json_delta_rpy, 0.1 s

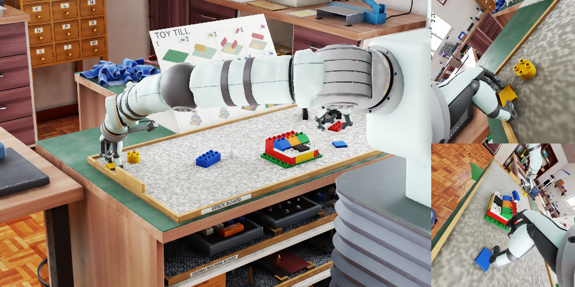R 444 -147 59, 1 3 -100, 32 95 3, 30, tips 13 10 91, 13 68 92, 5 36 62. L 668 381 9, 0 0 -100, -100 5 0, 20, tips 13 -13 90, 15 -53 92, 5 -36 62. Camera -785 1135 723, 75 -55 -37, -59 -81 1

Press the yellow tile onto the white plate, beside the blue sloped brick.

{"right": {"position": {"x": 0.6, "y": -9.6, "z": -13.8}, "rotation": {"roll": -0.3, "pitch": -0.1, "yaw": -1.4}}, "left": {"position": {"x": 0.0, "y": -0.1, "z": 0.4}, "grip": 0.22}}
